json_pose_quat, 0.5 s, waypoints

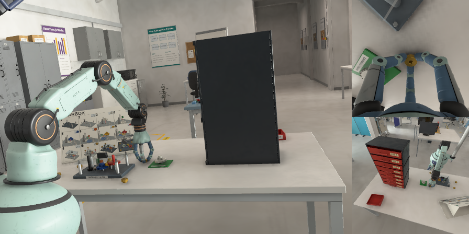R 572 159 16, 0 0 -100, 78 63 0, 20, tips 0 -17 145, 16 9 145, -16 9 146. Base. Camera -524 -1008 472, 75 64 -16, 63 -77 -12
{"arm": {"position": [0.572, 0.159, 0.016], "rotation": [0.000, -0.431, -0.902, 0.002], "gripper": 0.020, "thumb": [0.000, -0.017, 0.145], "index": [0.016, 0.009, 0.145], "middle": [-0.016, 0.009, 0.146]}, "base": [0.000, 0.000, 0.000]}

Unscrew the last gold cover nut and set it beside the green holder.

{"arm": {"position": [0.571, 0.159, 0.016], "rotation": [0.000, -0.430, -0.903, 0.002], "gripper": 0.028, "thumb": [0.000, -0.022, 0.145], "index": [0.020, 0.012, 0.146], "middle": [-0.020, 0.012, 0.146]}}
